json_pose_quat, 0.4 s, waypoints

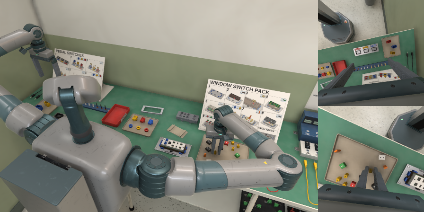R 515 -362 34, -1 0 -100, -31 95 0, 21. L 436 587 301, 0 0 -100, 0 100 0, 128. Base. Camera -295 -442 992, 69 34 -64, 42 -91 -3
{"right": {"position": [0.515, -0.362, 0.034], "rotation": [0.003, 0.157, -0.988, -0.001], "gripper": 0.021}, "left": {"position": [0.436, 0.587, 0.301], "rotation": [0.001, 0.000, -1.000, 0.001], "gripper": 0.128}, "base": [0.000, 0.000, 0.000]}

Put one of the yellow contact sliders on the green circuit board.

{"right": {"position": [0.514, -0.362, 0.028], "rotation": [0.003, 0.156, -0.988, -0.001]}, "left": {"rotation": [0.000, 0.000, -1.000, 0.000]}}
